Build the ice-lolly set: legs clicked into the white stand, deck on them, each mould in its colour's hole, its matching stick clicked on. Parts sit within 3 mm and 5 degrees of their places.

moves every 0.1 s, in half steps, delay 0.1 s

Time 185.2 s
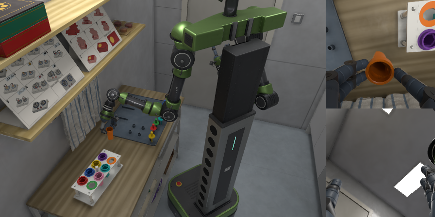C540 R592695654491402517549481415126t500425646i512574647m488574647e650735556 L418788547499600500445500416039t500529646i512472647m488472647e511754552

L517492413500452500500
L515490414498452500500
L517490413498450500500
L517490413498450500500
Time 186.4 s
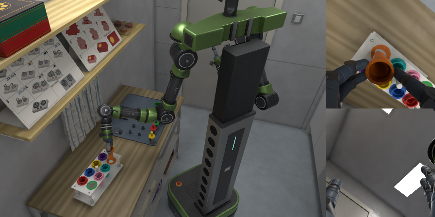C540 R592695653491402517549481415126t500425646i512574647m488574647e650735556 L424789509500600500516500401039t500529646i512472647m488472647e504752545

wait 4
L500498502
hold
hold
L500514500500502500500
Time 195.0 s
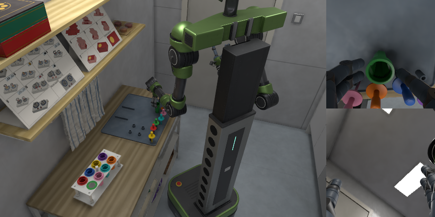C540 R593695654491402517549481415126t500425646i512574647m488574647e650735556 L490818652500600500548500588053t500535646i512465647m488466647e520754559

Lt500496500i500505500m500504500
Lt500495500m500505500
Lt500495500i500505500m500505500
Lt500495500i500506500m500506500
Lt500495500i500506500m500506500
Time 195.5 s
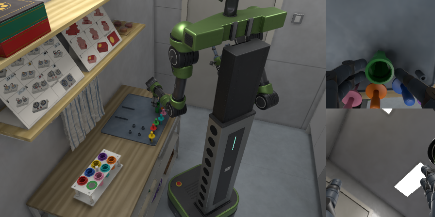C540 R593695654491402517549481415126t500425646i512574647m488574647e650735556 L490818652500600500548500588045t500531646i512470647m488469647e520754559

Lt500495500i500506500m500506500
Lt500498499i500502499m500502499
Lt500495499i500503499m500503499
hold
Lt500494499i500504499m500504499
hold
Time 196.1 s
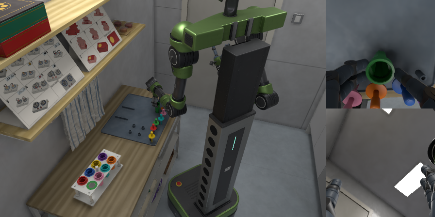C540 R593695654491402517549481415126t500425646i512574647m488574647e650735556 L490818652500600500548500588039t500529646i512472647m488473647e520754559

hold
L500474498
L499446496
L495412489502496500500
L489394474500492500500
L476394446500482500500
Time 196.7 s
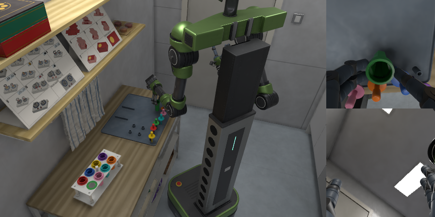C540 R592695654491402517549481415126t500425646i512574647m488574647e650735556 L490811651500600500547500588039t500529646i512472647m488473647e521755559

L463410419500472500500
L453436396500464500500
L446460384500460500500
L444478378498458500500
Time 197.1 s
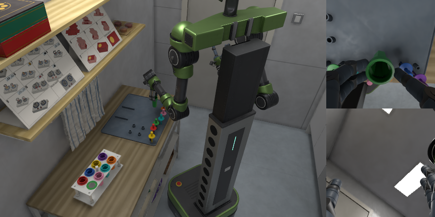C540 R593695654491402517549481415126t500425646i512574647m488574647e650735556 L485795640500600501535499594039t500529646i512472647m488473647e524755551

L442486376498456500500
L444490376498458500500
L442492376498460500500
L442492376498468500500
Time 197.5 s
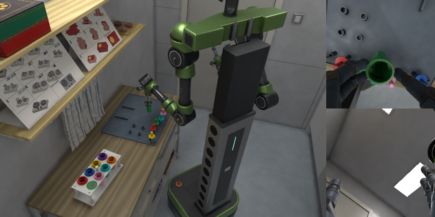C540 R593695654491402517549481415126t500425646i512574647m488574647e650735556 L475792619500600501510499599039t500529646i512472647m488473647e533754542

L442492376498472500500
L442492376498472500500
L442492376498468500500
L442494374498462500500
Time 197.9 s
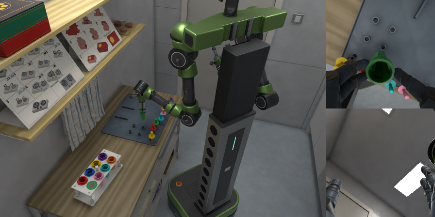C540 R593695654491402517549481415126t500425646i512574647m488574647e650735556 L465790598500600501491499600039t500529646i512472647m488473647e541753542

L440492377498458500500
L443492380498456500500
L444492386498454500500
L451494395498454500500
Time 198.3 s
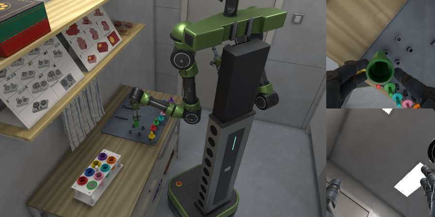C540 R593695654491402517549481415126t500425646i512574647m488574647e650735556 L455789577500600501468499595039t500529646i512472647m488473647e543753547

L453494405498452500500
L454494406498452500500
L452494401498452500500
L448492391498454500500
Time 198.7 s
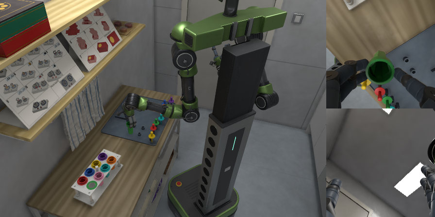C540 R593695654491402517549481415126t500425646i512574647m488574647e650735556 L447787560500600501443499582039t500529646i512472647m488473647e540754551

L445492382498456500500
L443490378498456500500
L442490376498456500500
L442490376498456500500
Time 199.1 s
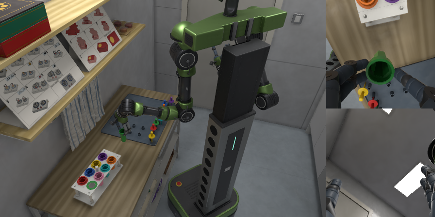C540 R593695654491402517549481415126t500425646i512574647m488574647e650735556 L438786541500600501424500564039t500529646i512472647m488473647e531755551

L442490376498456500500
L442490376498456500500
L442490376498456500500
L442490376498456500500
